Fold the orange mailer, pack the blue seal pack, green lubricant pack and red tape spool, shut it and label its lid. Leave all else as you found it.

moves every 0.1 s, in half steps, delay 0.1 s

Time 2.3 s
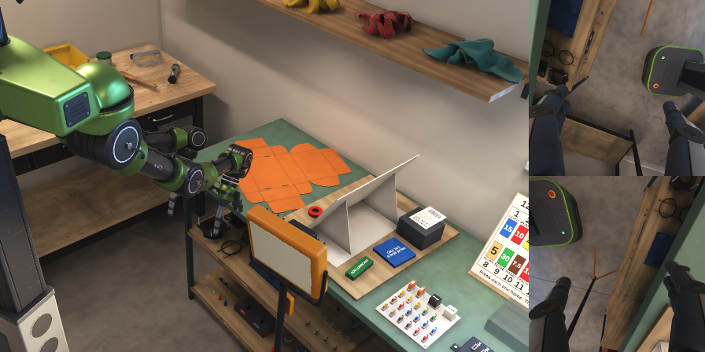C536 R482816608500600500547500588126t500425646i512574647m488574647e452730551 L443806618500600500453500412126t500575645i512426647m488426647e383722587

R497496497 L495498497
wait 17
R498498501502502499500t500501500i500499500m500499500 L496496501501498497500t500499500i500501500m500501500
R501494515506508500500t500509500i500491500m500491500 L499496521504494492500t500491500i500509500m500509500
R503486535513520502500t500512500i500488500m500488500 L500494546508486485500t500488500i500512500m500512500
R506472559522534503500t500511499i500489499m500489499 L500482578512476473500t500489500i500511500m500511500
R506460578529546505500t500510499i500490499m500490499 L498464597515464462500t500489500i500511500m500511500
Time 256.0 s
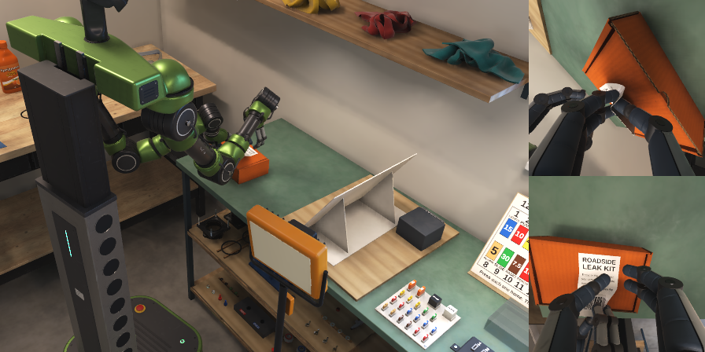C536 R501803711504600501578498438017t500482646i512517646m488517646e470774629 L484805702564571530423557528000t500504644i512495645m488496646e386788657

R476548523498470501500
R489544510500482500500
R494538502
R497526499
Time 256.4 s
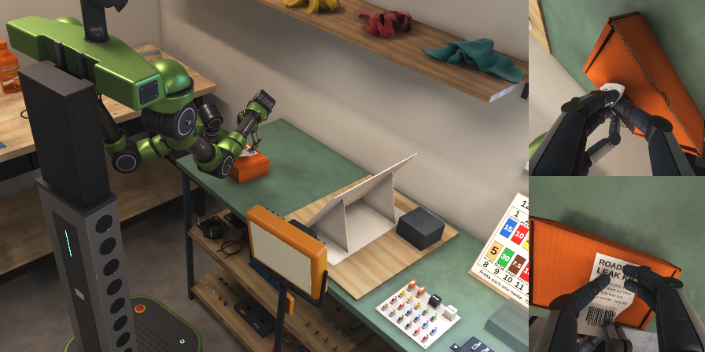C536 R497810715504600500587497451016t500483645i512517646m488517646e470772632 L484805702564571530423557528000t500504644i512495645m488496646e386787657

Rt500498501
L498496501
Rt500497502m500500501 L498494501t500497499i500504498m500503499
L498492501t500499500i500501500m500501500
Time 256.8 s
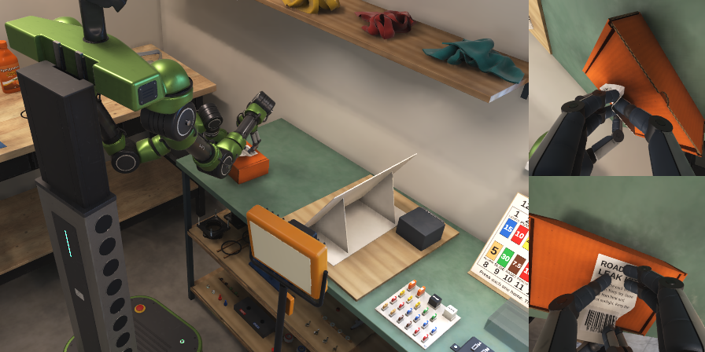C536 R497811715504600501588497452015t500484644i512517646m488517646e470772632 L484805702564571531423557528000t500504644i512495645m488496646e386787658

Rt500496502 Lt500501500i500499500m500499500
Ri500501501 L498494501t500502500i500498500m500498500
Rm500501501 Lt500503500i500496500m500497500
Rt500495502 Lt500504499i500495500m500495500
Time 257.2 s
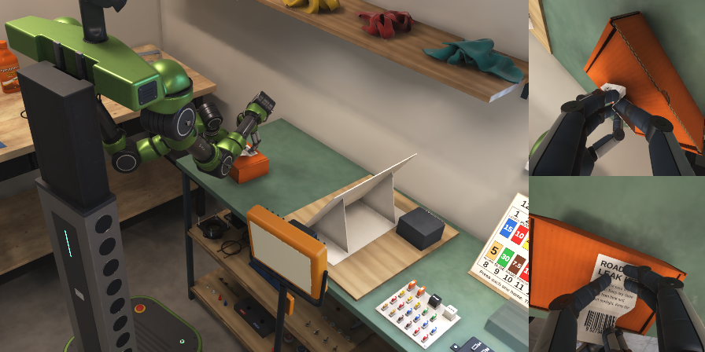C536 R497811715504600501588497452015t500484644i512516646m488516646e470772632 L484804702564571530423557528000t500507645i512494645m488494646e386787658

Rt500495503 Lt500514500i500487501m500488500
Lt500516499i500489501m500488500
L497498499t500515500
Rt500494502 Lt500512500
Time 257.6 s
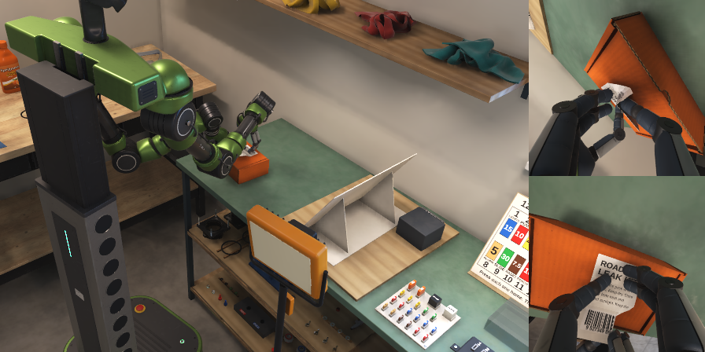C536 R497811715504600502588498452015t500483645i512516646m488516646e470772632 L485804701564571530423557528019t500519644i512482646m488483646e386787658

Rt500494503 Lt500503501
Lt500497500i500499500
Rt500493503 Lt500495500
Lt500496500
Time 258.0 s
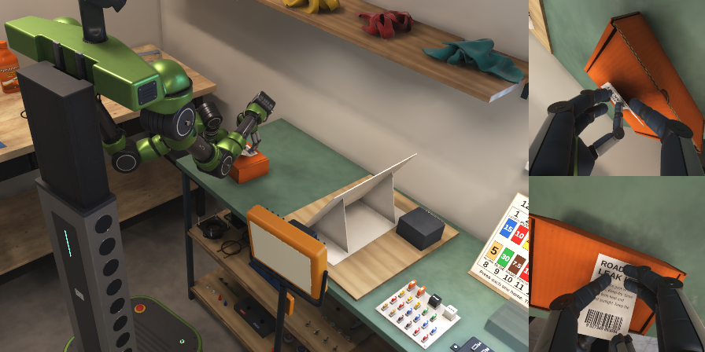C536 R497811715504600502588498452015t500484645i512517647m488517647e470772632 L484804702564571530423557528026t500524645i512480646m488481646e386787658

Rt500492503
Rm500502501
Rt500491503
Ri500501501
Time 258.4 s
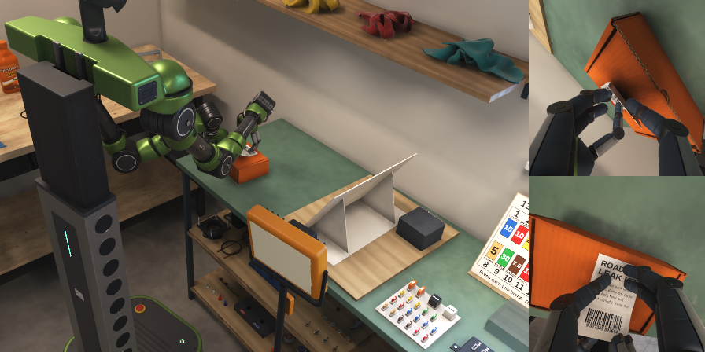C536 R497811715504600502588498452016t500484645i512517647m488517647e470772632 L484804701564571530423557528023t500521645i512480646m488480646e386787658

L501500502
Rt500490503 L503502501
hold
Rt500490503
Rt500490503 L501500502
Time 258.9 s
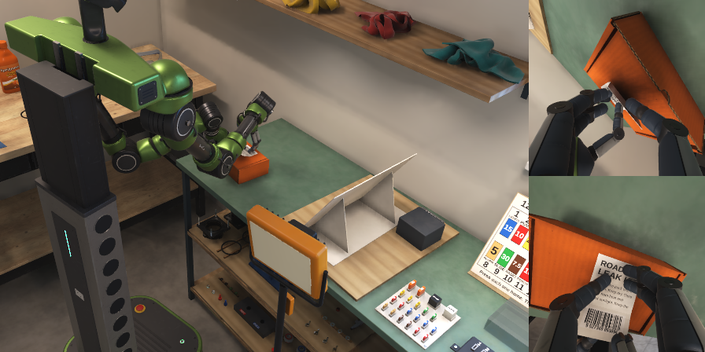C536 R497811715504600502588498452016t500483645i512516647m488516647e470772632 L485804702564571530423557528023t500521645i512480646m488480646e386787658

Ri500502501
Rt500489503
Ri500503501
R499522498497500503500i500503500m500503500 L495498497
R499518498494500508500 L485494492
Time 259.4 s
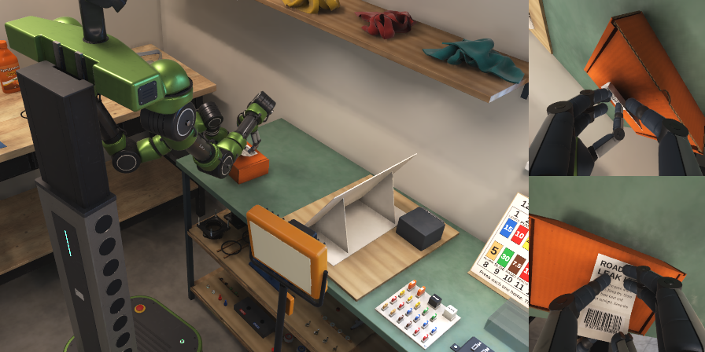C536 R497811715504600502588498452016t500483645i512516647m488516647e470772632 L485804702564571530423557528023t500521645i512480646m488480646e386787658

R499518498493500504500 L474490483
R497516499492502490500t500488503i500503501m500503501 L463484476
R495516497499502485500 L454482469501502497500
R494516496509502495500i500503501m500500501 L446486463503502495500
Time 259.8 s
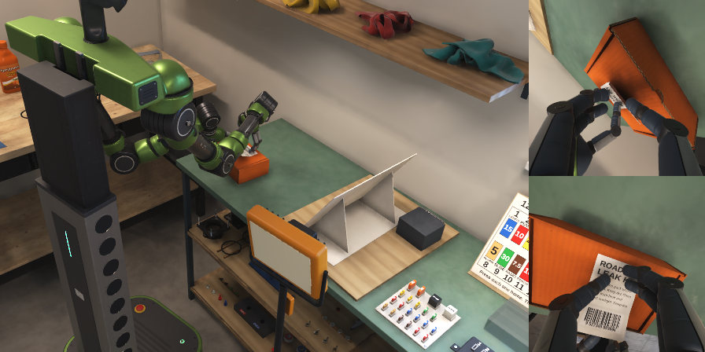C536 R497810715503600500588497452019t500482645i512518646m488519647e470771632 L481802699564571530423557528023t500521645i512480646m488480646e382789656

R497516497511500503500i500499500m500498500 L436486458507502489500
R497516497501500504500t500494502m500498499 L426484453513500483500
R496516499494500500500t500504499i500495499m500495499 L418478453521500481500
Rt500510496i500492497m500492497 L412470463525498481500
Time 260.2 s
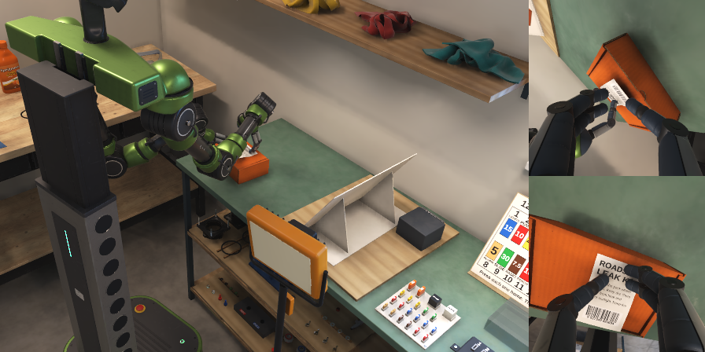C536 R497810715503600504588499452020t500481645i512518647m488518646e470772631 L470799692568565533427560531023t500521645i512480646m488480646e368792651

Rt500513495i500490497m500490497 L419468472525498488500
Rm500493498 L434474473522498495500
Rt500505499i500497500m500497500 L456482474517498501500
Rt500490504i500508503m500508503 L477492482509498501500
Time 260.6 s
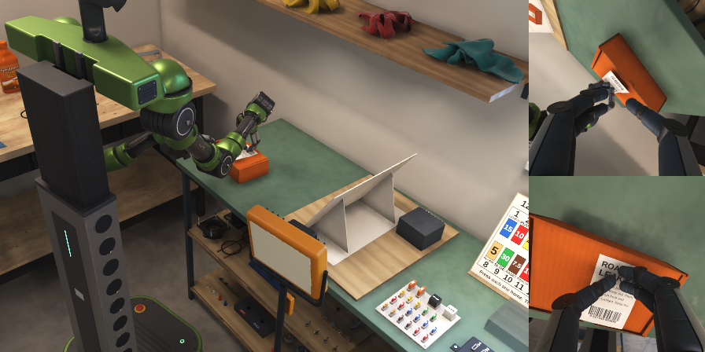C536 R497811715504600501588497452000t500493641i512509643m488509643e470772632 L458795687572556542430560539023t500521645i512480646m488480646e354793649

Rt500489505i500511504m500511504
Rt500488505i500513505m500513505
Rt500489504i500512504m500512504
Rt500489504i500511504m500511504
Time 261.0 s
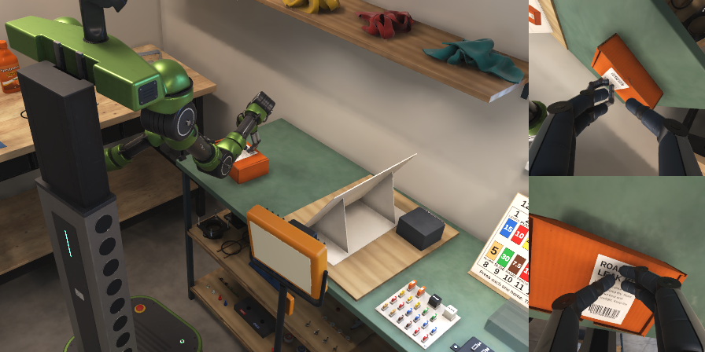C536 R497811715504600501588497452009t500488643i512514645m488514645e470772632 L456794685571555544430559540023t500521645i512480646m488480646e353793649

Rt500489503
Rt500489503i500509503m500509503
Rt500490503 L501500497
hold
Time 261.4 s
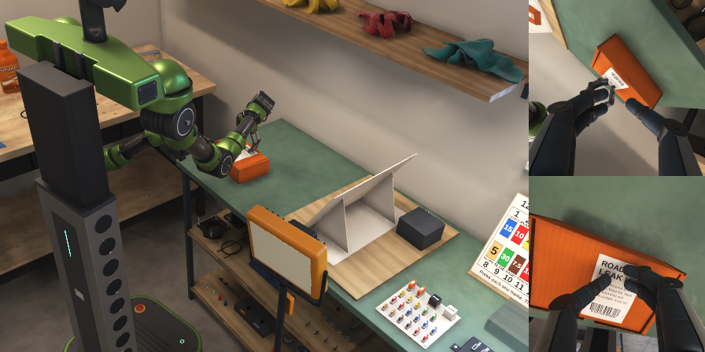C536 R497811715504600501588497453017t500483645i512517647m488517647e470772632 L456794685571555544430559540023t500521645i512480646m488480646e353793649

hold
Rt500492503
Ri500506502
Rt500492503m500506502
hold
R499514496i500504501m500504501
R499496496
R498478494i500503501m500503501
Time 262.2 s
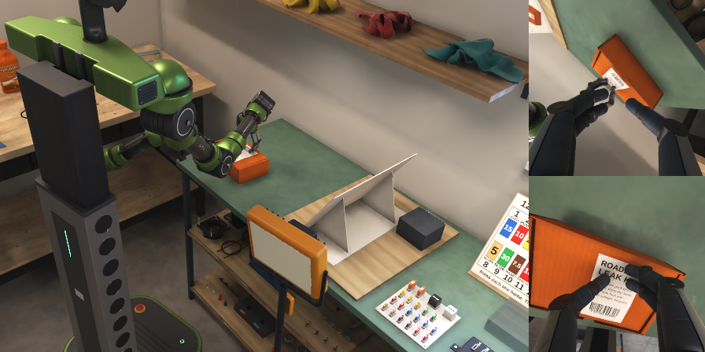C536 R497810715504600501588497452020t500482646i512519647m488520647e470772632 L456794685571555544430559540023t500521645i512480646m488480646e353793649

R485472486
R469474476t500499500i500497499m500496499
R455490466t500505498i500495498
R453508465t500506498m500496499
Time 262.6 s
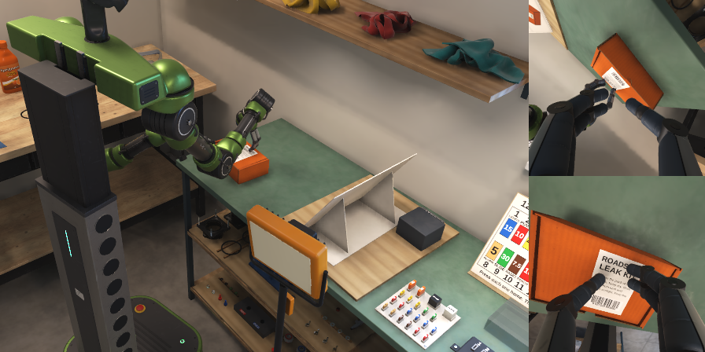C536 R494807713504600501588497452027t500476648i512521648m488520648e468774630 L456794686571555544430559540023t500521645i512480646m488480646e353793649

R466526473t500505498
R483538487499500503500
R496534495496500508500
R500520500495500510500
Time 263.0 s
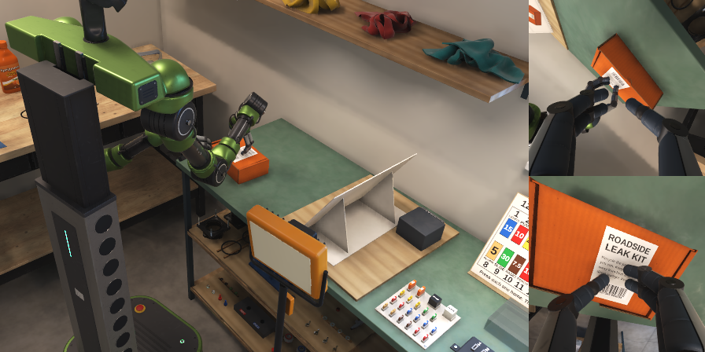C536 R489811709504600501588497452018t500482645i512517646m488518647e465777626 L456794685571555544430559540023t500521645i512480646m488480646e353793649

R499516498496500499500
R497516499496500487500m500499500
R497514497505500490500i500500501
R501510496513502500500t500500501 L500500500
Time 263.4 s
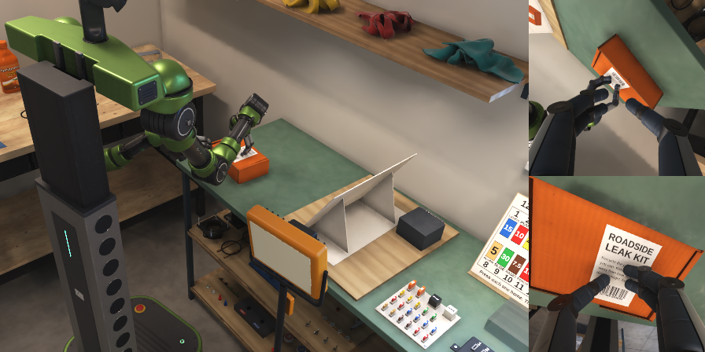C536 R489811709505600499588495453017t500483644i512517646m488518647e465777627 L456794685571555544430559540023t500521645i512480646m488480646e353793649

R503494495508502506500t500499502
R500476494499500503500m500499500
R486470488494500500500m500499500
R470472478
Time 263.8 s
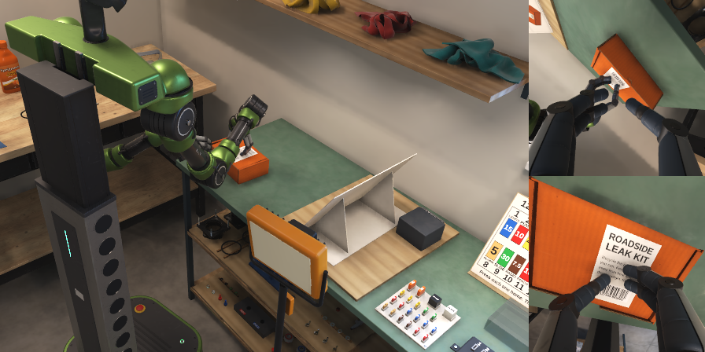C536 R489810709503600502588498452017t500482646i512517647m488517646e465778626 L457794685571555544430559540023t500521645i512480646m488480646e353793649

R456490468m500500501
R453506465m500501500
R466526473
R482538485498500501500
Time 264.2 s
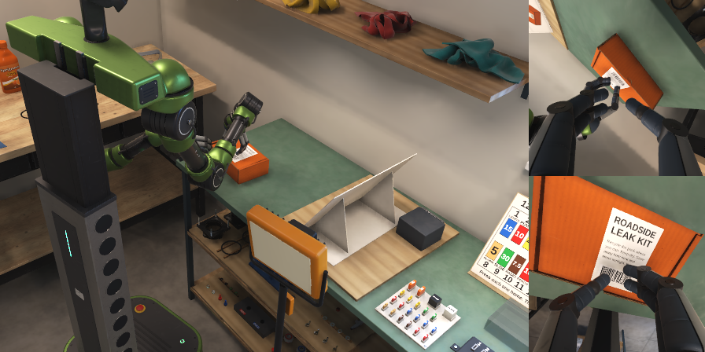C536 R483808704504600501588497452018t500482646i512517647m488517647e461781621 L456794685571555544430559540023t500521645i512480646m488480646e353793649

R494534496496500508500
R500520500495500510500t500500499
R499514498494500500500
R497514499496500487500
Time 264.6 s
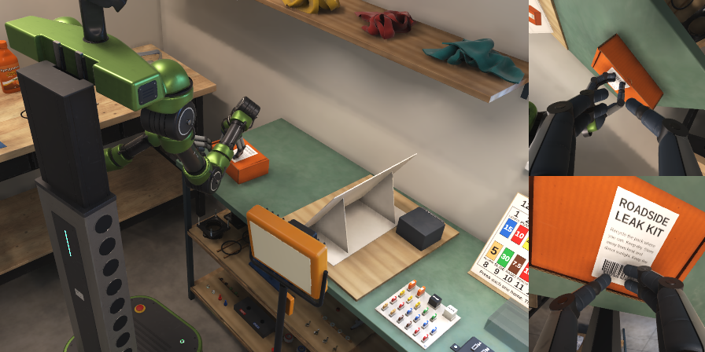C536 R482811704501600500588499452017t500483645i512517646m488517646e461781621 L456794685571555544430559540023t500521645i512480646m488480646e353793649

R497514497505500490500t500499501
R499510496513500500500
R503492495508500506500t500497502
R504468494501500502500t500491501i500505500m500505500
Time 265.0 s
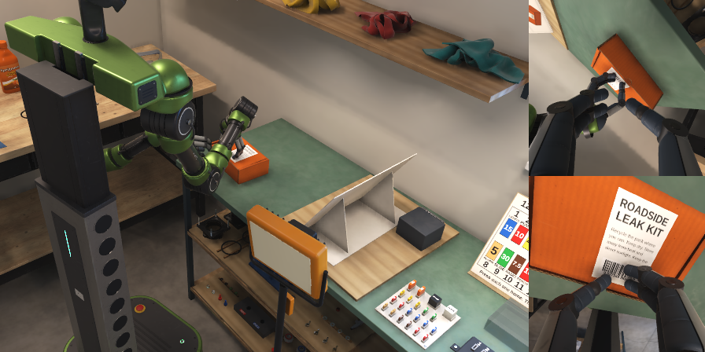C536 R481811704505600503588497452016t500484645i512517647m488517646e460782619 L456794685571555544430559540023t500521645i512480646m488480646e353793649

R512432484506502494500t500481501i500515500m500516500
R521400468523504486500i500516500m500515500
R540394441538506481500t500491500i500511500
R556406419544506479500
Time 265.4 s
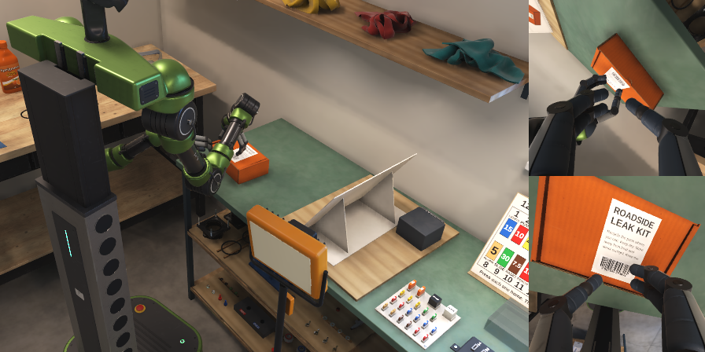C536 R484801701508599510587498451047t500467646i512531647m488530646e460784616 L456794686571555544430559540023t500521645i512480646m488480646e353793649

R572426403546506479500
R579442399544506479500
R572460409538506481500
R556472427530504484500
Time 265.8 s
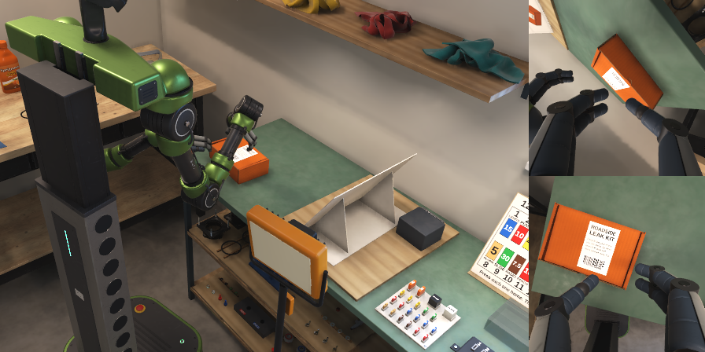C536 R496789687519592534585501448050t500466646i512533647m488533646e458789601 L456794685571555544430559540023t500521645i512480646m488480646e353793649

R534484455
hold
hold
hold
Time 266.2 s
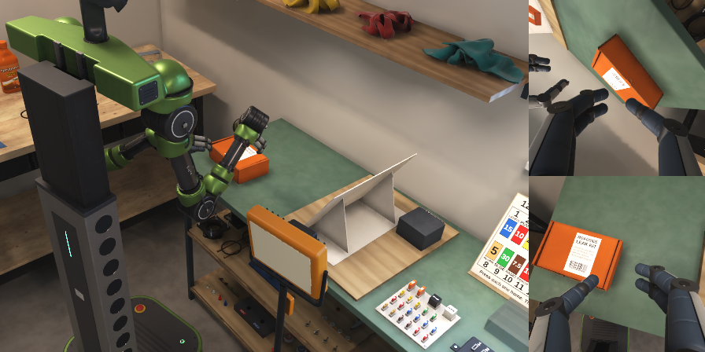C536 R502786680525587543585502447050t500466646i512533647m488533646e456790596 L456794685571555544430559540023t500521645i512480646m488480646e353793649

hold
hold
hold
hold
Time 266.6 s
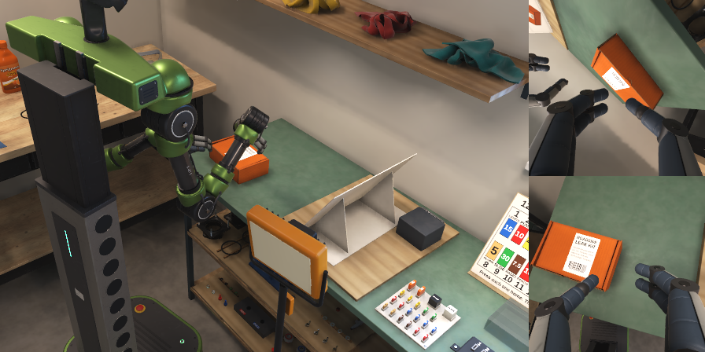C536 R502786680525587543585502447050t500466646i512533647m488533646e456790596 L456794685571555544430559540023t500521645i512480646m488480646e353793649

hold
hold
hold
hold
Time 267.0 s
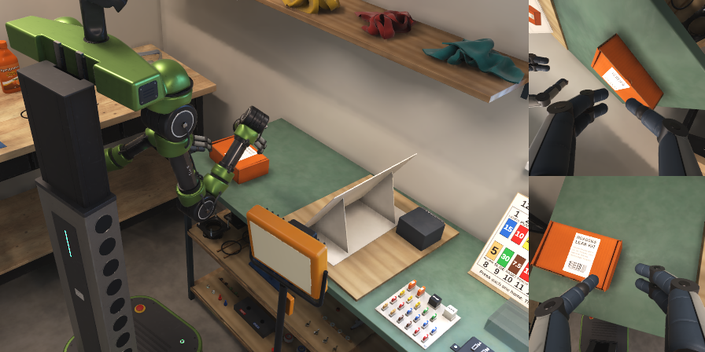C536 R502786680525587543585502447050t500466646i512533647m488533646e456790596 L456794685571555544430559540023t500521645i512480646m488480646e353793649

hold
hold
hold
hold
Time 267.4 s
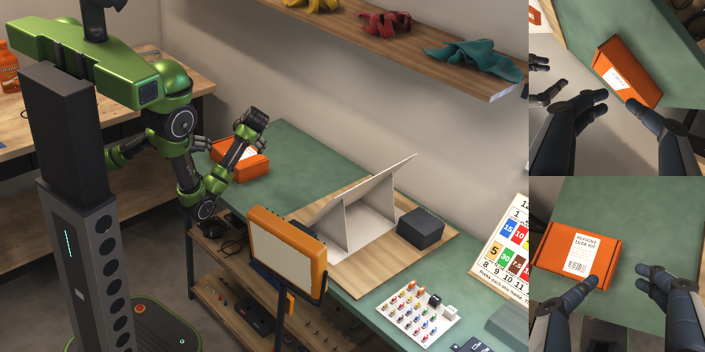C536 R502786680525587543585502447050t500466646i512533647m488533646e456790596 L456794685571555544430559540023t500521645i512480646m488480646e353793649

done
